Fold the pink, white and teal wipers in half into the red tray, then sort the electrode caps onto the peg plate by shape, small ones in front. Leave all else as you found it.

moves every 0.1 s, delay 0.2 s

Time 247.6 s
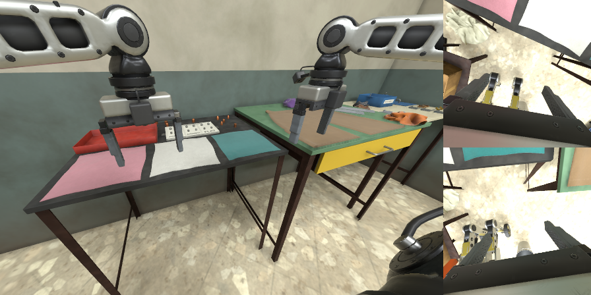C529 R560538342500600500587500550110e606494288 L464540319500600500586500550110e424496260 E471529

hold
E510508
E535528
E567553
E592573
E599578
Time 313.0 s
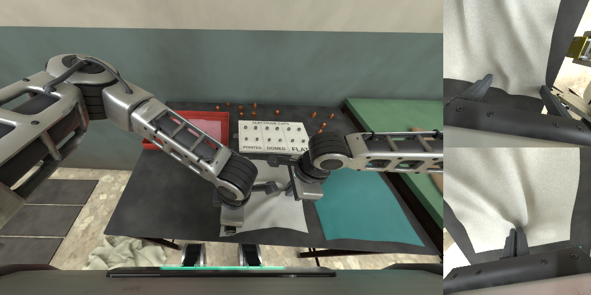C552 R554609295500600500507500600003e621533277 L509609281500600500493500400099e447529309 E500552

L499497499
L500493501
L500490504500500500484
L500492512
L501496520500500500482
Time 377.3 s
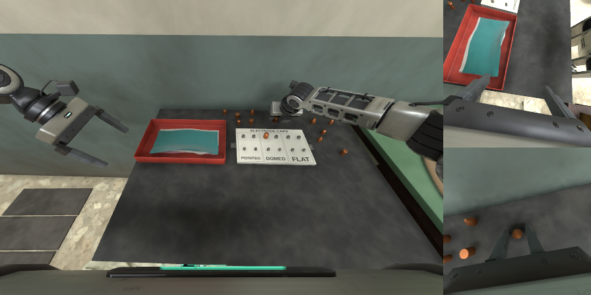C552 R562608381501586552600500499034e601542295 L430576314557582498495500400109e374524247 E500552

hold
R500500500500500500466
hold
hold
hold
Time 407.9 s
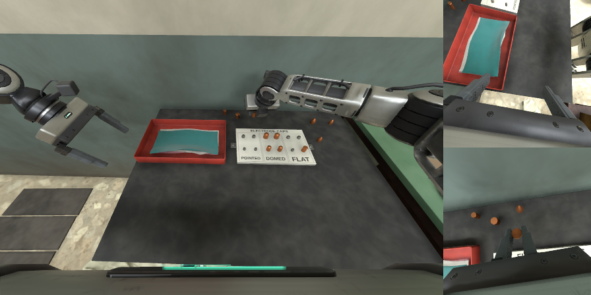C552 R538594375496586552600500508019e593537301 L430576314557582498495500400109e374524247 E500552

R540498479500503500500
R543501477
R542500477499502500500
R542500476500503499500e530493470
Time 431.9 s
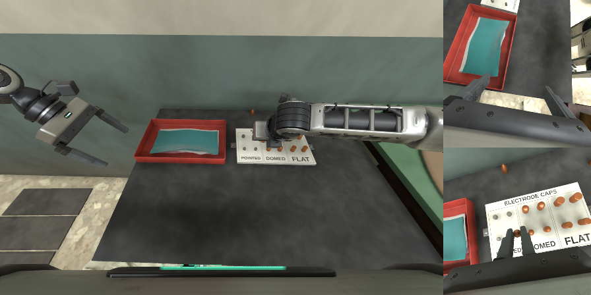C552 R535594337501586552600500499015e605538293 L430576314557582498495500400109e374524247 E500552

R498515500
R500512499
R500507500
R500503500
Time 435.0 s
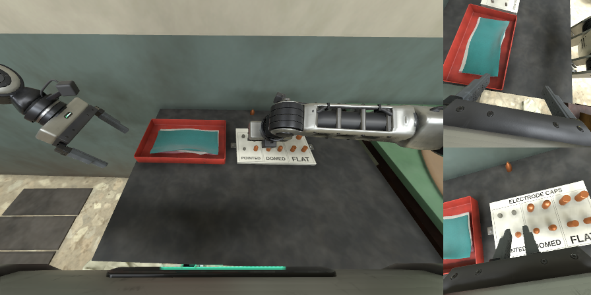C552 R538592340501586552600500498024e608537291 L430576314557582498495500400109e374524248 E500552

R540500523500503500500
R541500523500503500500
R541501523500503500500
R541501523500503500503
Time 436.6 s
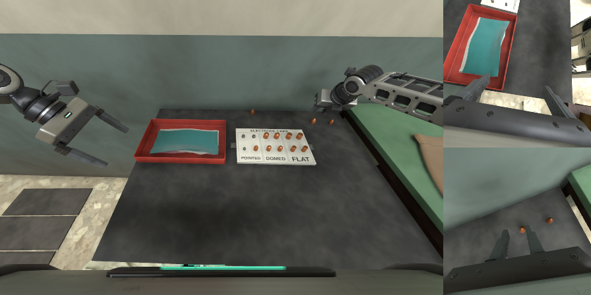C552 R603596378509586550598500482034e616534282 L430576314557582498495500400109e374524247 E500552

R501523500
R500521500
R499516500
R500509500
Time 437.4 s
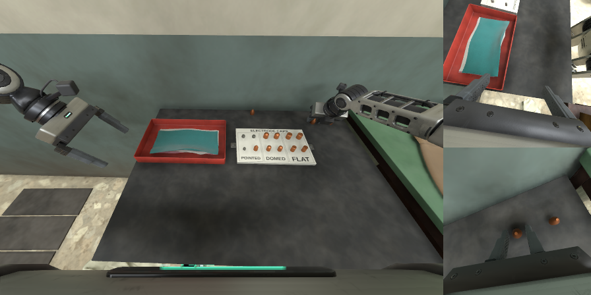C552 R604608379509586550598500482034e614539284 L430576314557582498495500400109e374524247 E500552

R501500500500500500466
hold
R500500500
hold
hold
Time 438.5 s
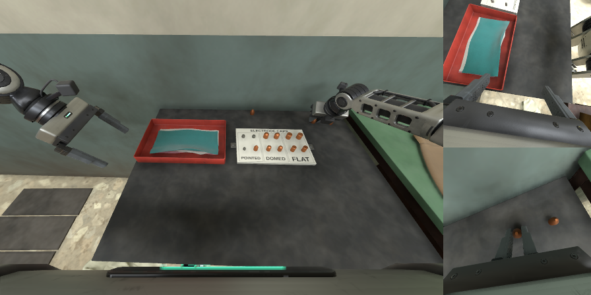C552 R604604378509586550598500482019e615537283 L430576314557582498495500400109e374524247 E500552

R495476499
R485480495500499500500
R474487491500498500500
R463494487500497500500
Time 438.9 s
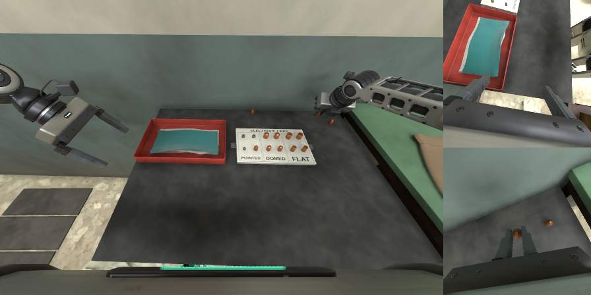C552 R602595378509586550598500482019e617533282 L430576314557582498495500400109e374524247 E500552

R456498485500497500500
R453500484500497500500
R453500484500497500500
R453500484500496500500e492500510
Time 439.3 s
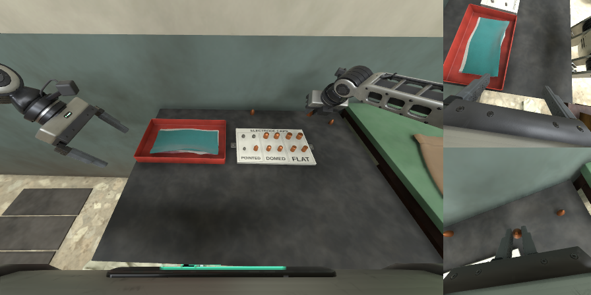C552 R586592372507586551599500486019e617533282 L430576314557582498495500400109e374524247 E500552

R453500484500496500500e491499511
R453500484500496500500
R453501484500497500500
R453501484499497500500
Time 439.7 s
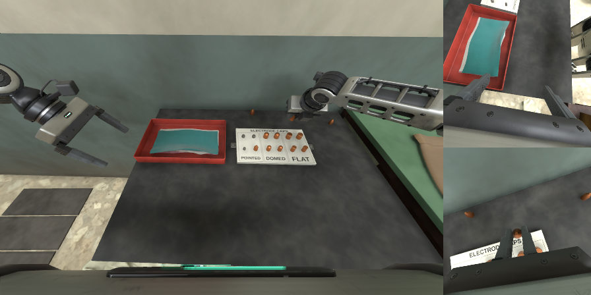C552 R566592365505585552600500491019e613533286 L430576314557582498495500400109e374524247 E500552

R453500484499497501500
R453500484500496501500e480503517
R456501484500496500500e480503516
R468505489e482504513
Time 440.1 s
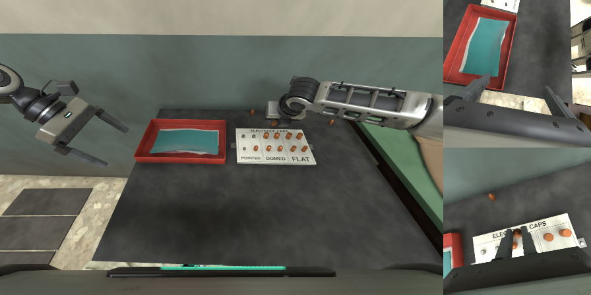C552 R544593357502586551600500496019e605536293 L430576314557582498495500400109e374524247 E500552

R480511493500499500500
R491515497
R497516499
R500512500
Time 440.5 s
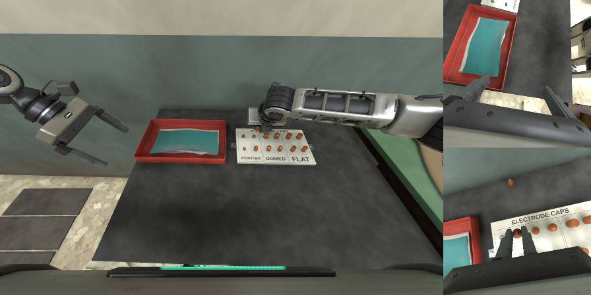C552 R534596353501586552600500499019e599538297 L430576314557582498495500400109e374524247 E500552

R501508500
R500503500
R500501500
hold
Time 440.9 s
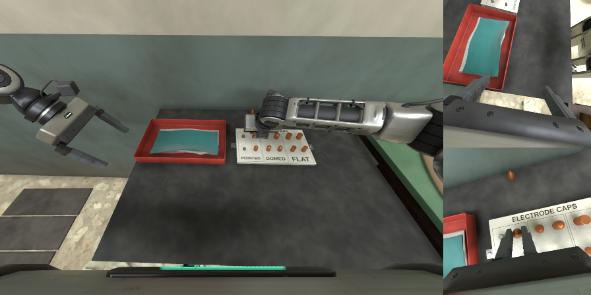C552 R534600353501586552600500499019e599540297 L430576314557582498495500400109e374524247 E500552

hold
R500502500
R499504500
R499506500
R500506500
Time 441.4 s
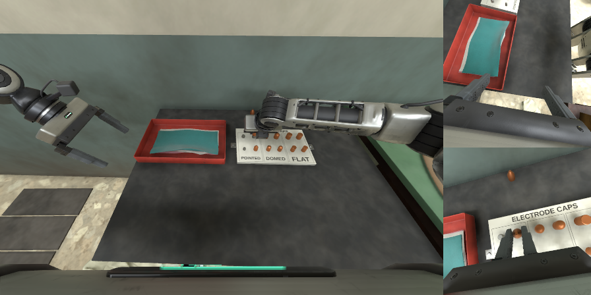C552 R534601353501586552600500499019e599541297 L430576314557582498495500400109e374524247 E500552

R500506500
R500506500
R500506500
R500505500
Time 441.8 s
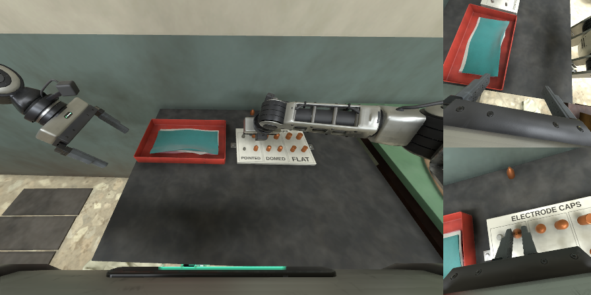C552 R534604353501586552600500499019e598542297 L430576314557582498495500400109e374524247 E500552

hold
hold
R500501500499500500510
R500500500499500500509
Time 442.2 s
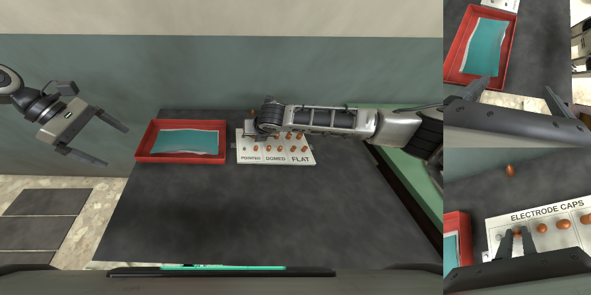C552 R534605354501585552600500499019e598543297 L430576314557582498495500400109e374524248 E500552

R500496500
R500492500
R500486500
R501481500
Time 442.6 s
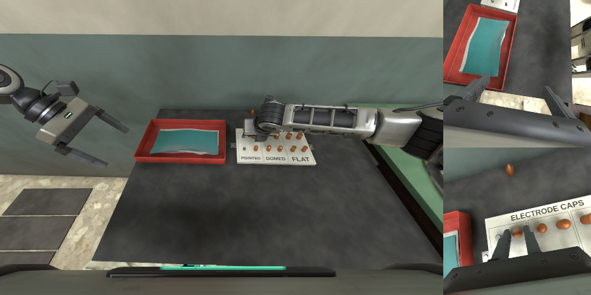C552 R534603353501586551600500499028e598542297 L430576314557582498495500400109e374524247 E500552

R501476500e504486501
R504475501
R517482505500501500500
R532492508500503500500
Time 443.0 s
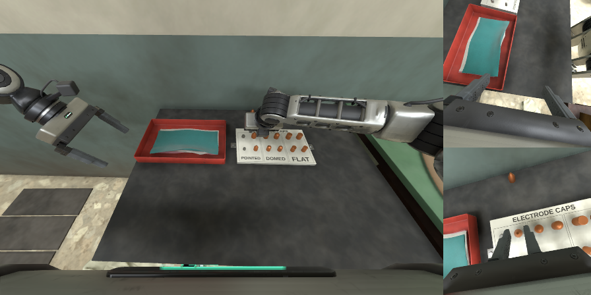C552 R535594354501586551600500499028e600537297 L430576314557582498495500400109e374524247 E500552

R542498511500504500500
R545500511500504500500
R546501511500503500500e521495481
R546501511500504500500e518493483
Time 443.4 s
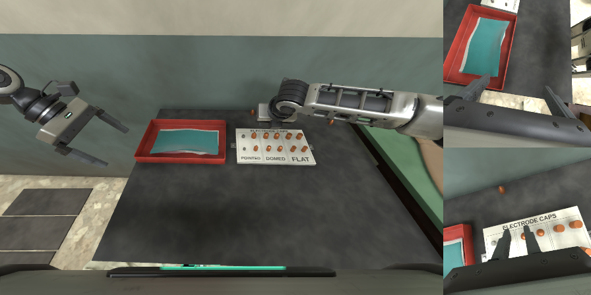C552 R548592357503586551600500495028e608535290 L430576314557582498495500400109e374524247 E500552

R546500512500504500500e516493484
R545500512500504500500
R545500512500504500500
R545501511500504500500
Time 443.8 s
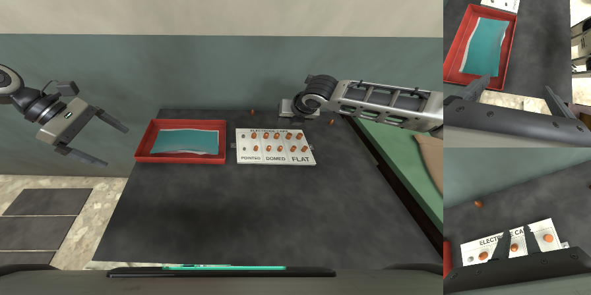C552 R568592362505586551599500489028e616532283 L430576314557582498495500400109e374524247 E500552

R546501511501504500500
R546500512501504500500
R546500512500504500500
R545500511500504499500e503496496
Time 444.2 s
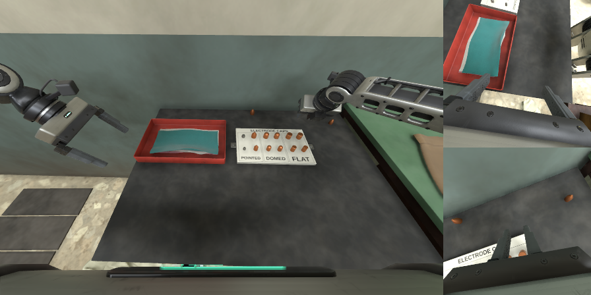C552 R589592368508586551598500483028e620532278 L430576314557582498495500400109e374524247 E500552

R545501511500504499500
R546500511500504500503
R546501511500504500500
R543502511500503500500
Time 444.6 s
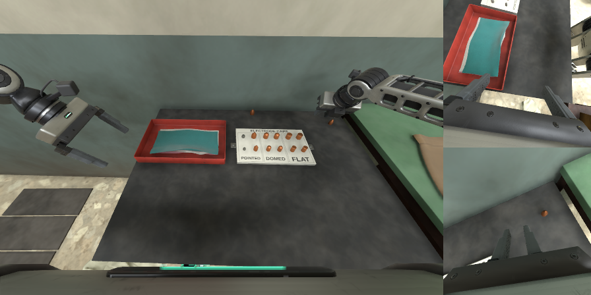C552 R609593373512586550597500477030e620532277 L430576314557582498495500400109e374524247 E500552

R532508508500502500500
R520514505501502500500
R509519503
R503522501
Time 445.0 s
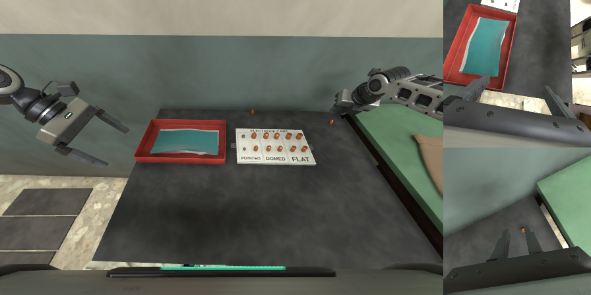C552 R622595377513586549597500474031e619534279 L430576314557582498495500400109e374524247 E500552

R500522500
R500521500
R500516500
R499510500
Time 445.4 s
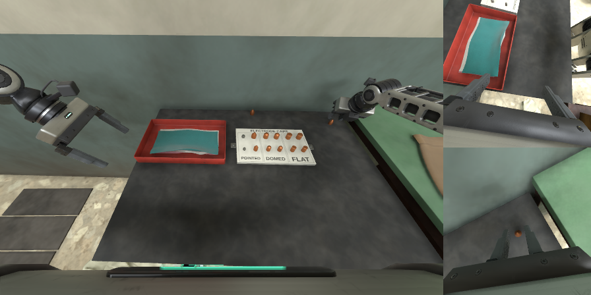C552 R623604377513586550596500473031e617538281 L430576314557582498495500400109e374524247 E500552

R500505500
R500502500
hold
hold
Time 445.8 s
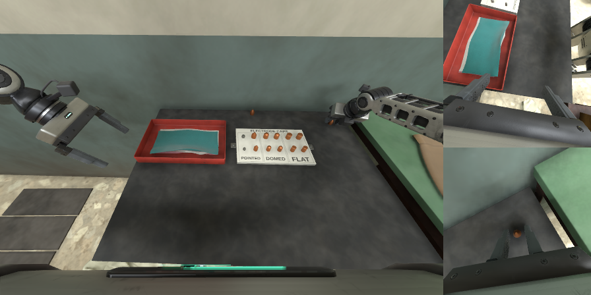C552 R623608377514586550596500473031e616539281 L430576314557582498495500400109e374524247 E500552

R500499500500500500469
hold
hold
hold
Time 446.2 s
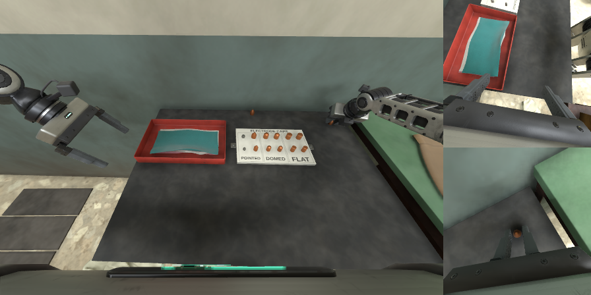C552 R623608377514586550596500473015e616539281 L430576314557582498495500400109e374524247 E500552

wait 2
R500497500
R500492500e502493500
R500485500
R500479500
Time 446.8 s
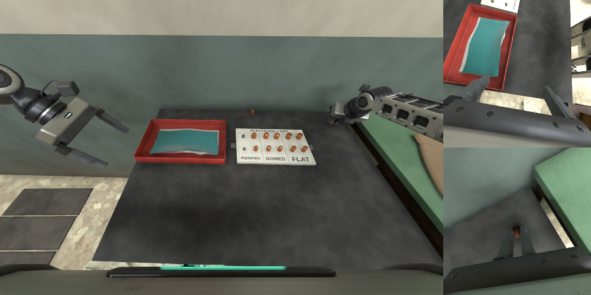C552 R623606377514586550596500473015e617538281 L430576314557582498495500400109e374524247 E500552

R499476499
R497476499
R489480496499499500500
R480485493
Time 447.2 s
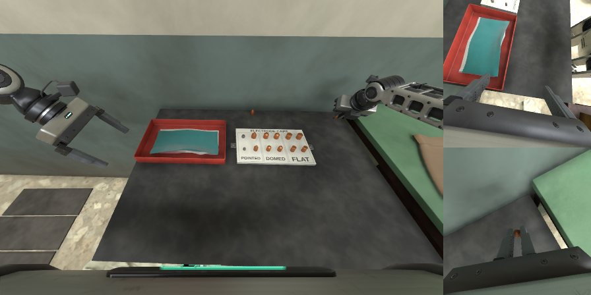C552 R623597377514586550596500473015e619534279 L430576314557582498495500400109e374524248 E500552

R469492488500498500500
R460497485500497500500
R457500483500496500500
R456501483500496500500e502496498
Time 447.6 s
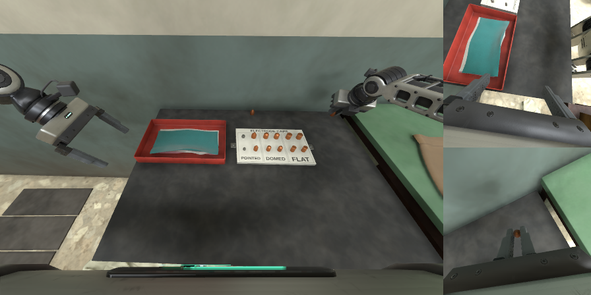C552 R608593371512586550597500477015e621532276 L430576314557582498495500400109e374524248 E500552

R456501483500497500500
R456500484500497500500
R456500484499496500500
R456500484500496501500
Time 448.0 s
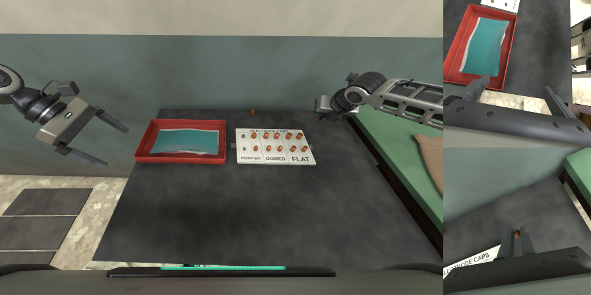C552 R590593364510585551598500482015e622531275 L430576314557582498495500400109e374524248 E500552

R456500483500497501500
R455501483500497500500
R455501483499496500500
R456500483499496500500e489502515
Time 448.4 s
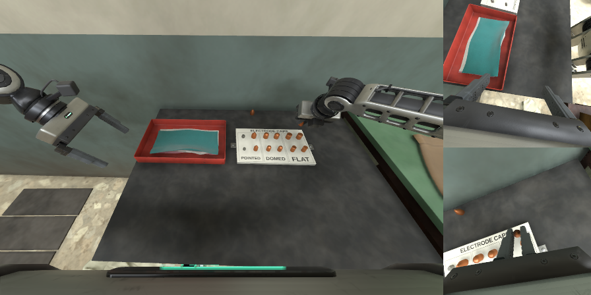C552 R573593357507585551599500486015e619533279 L430576314557582498495500400109e374524248 E500552

R457500484500497500500e487501517
R456500484500497500500
R456500483500497500500
R456500483500497500500
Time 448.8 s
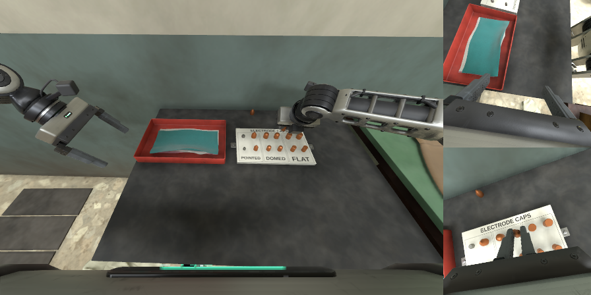C552 R555593350505586551600500491015e613534286 L430576314557582498495500400109e374524247 E500552

R456500483500496500500
R456500483500496500500e474505521
R457501484500497500500e472504521
R459502485500497500500
